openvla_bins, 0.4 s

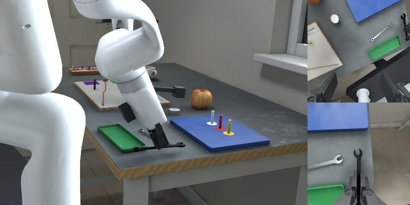R 12 86 990, 37 84 40, 36 27 -89, 7. L -92 -154 1190, 1 98 22, -4 22 -97, 89. Camera 398, 4 -96 -27

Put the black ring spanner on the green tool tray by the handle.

121 110 130 129 74 113 0 128 128 128 128 128 128 255
